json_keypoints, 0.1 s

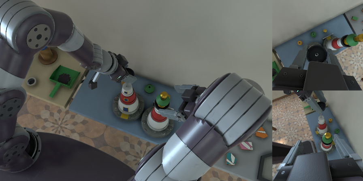R 387 -163 364, 13 72 -69, 98 -18 0, 92. L 458 24 307, 42 -32 -85, -60 -80 0, 56. Base. Camera 34 -185 1098, 42 17 -89, 39 -92 0
{"right": {"points": [371.6, -249.2, 445.9, 332.3, -153.0, 363.9, 442.2, -173.6, 363.3]}, "left": {"points": [408.0, 61.7, 408.6, 435.2, -6.8, 306.6, 481.1, 53.8, 306.4]}, "base": [0.0, 0.0, 0.000]}

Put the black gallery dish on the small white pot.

{"right": {"points": [371.8, -249.1, 446.0, 332.5, -153.0, 363.8, 442.4, -173.6, 363.3]}, "left": {"points": [407.3, 61.0, 396.5, 438.1, -2.8, 294.5, 476.9, 48.4, 294.3]}, "base": [0.2, -0.1, 0.000]}
